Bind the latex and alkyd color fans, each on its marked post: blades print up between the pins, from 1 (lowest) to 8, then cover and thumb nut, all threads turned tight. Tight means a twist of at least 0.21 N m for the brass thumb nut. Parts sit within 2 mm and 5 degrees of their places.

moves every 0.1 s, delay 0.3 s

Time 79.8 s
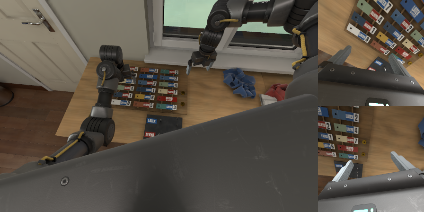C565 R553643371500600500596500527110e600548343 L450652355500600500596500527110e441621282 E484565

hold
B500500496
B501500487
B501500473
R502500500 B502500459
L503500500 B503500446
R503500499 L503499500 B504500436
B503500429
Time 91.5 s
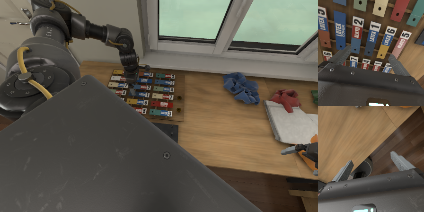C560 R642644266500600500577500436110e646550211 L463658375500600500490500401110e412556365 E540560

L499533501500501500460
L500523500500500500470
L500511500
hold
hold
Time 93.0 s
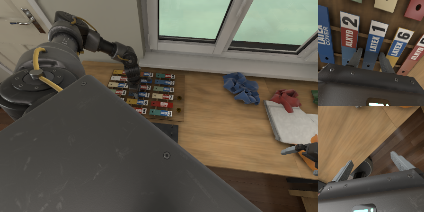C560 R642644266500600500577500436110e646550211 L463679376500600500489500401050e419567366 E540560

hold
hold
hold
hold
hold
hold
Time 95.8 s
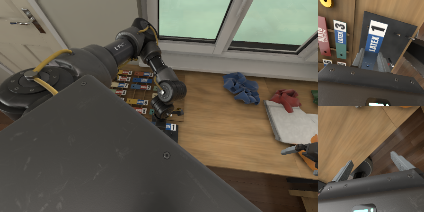C560 R642644266500600500577500436110e646550211 L502664313500600500489500401037e482573366 E540560

L500506500
L500510500
L499511500
L500510500
L500512500
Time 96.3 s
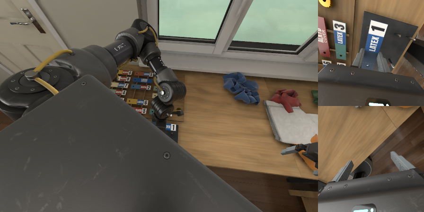C560 R642644266500600500577500436110e646550211 L502666313500600500489500401037e481574366 E540560

L500514500
L500515500
L500516500
L500516500
L500515500
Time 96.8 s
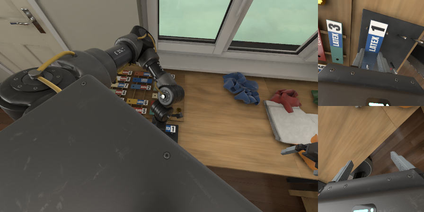C560 R642644266500600500577500436110e646550211 L502672313500600500489500401037e479579365 E540560

L500511500
L499506499
L500502500
hold
L500501500500500500500
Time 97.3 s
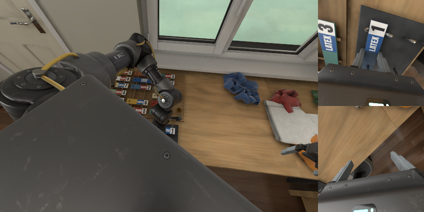C560 R642644266500600500577500436110e646550211 L502679313500600500489500401037e477585363 E540560

hold
L500501500500500500513
hold
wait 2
L500501500
L500495500
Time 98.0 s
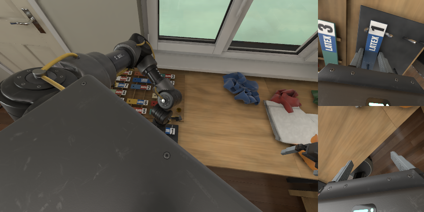C560 R642644266500600500577500436110e646550211 L502679313500600500489500401050e477585363 E540560

L500486500
L500472501e510477506
L500462504e511467508
L501464518
L502474535
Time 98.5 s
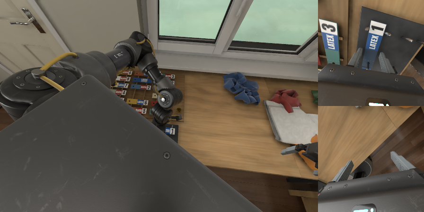C560 R642644266500600500577500436110e646550211 L502675313500600500489500401050e477584364 E540560

L502489551
L502499560
L502506564
L503508564e469490505
L504510564e479492503
